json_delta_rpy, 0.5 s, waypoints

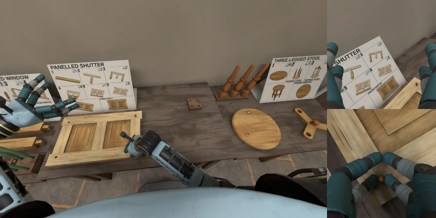R 334 132 56, 25 46 -85, 86 -50 -1, 0, tips 19 -6 131, 19 9 131, -19 11 132, -19 -12 132. L 436 317 361, 80 -60 -7, -60 -76 -25, 112, tips 19 66 131, 19 -66 131, -19 -66 131, -19 66 131. Base. Camera 123 -5 677, 56 -6 -83, -10 -100 0

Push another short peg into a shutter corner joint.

{"right": {"position": {"x": 0.7, "y": 0.1, "z": 2.4}, "grip": 0.22, "thumb": {"thumb_x": 0.0, "thumb_y": -15.0, "thumb_z": 0.0}, "index": {"index_x": 0.0, "index_y": 12.0, "index_z": 0.0}, "middle": {"middle_x": 0.0, "middle_y": 9.1, "middle_z": -1.3}, "ring": {"ring_x": 0.0, "ring_y": -8.9, "ring_z": -1.2}}, "left": {"position": {"x": 0.0, "y": 0.1, "z": -0.1}, "rotation": {"roll": 0.0, "pitch": -0.1, "yaw": 0.0}}}
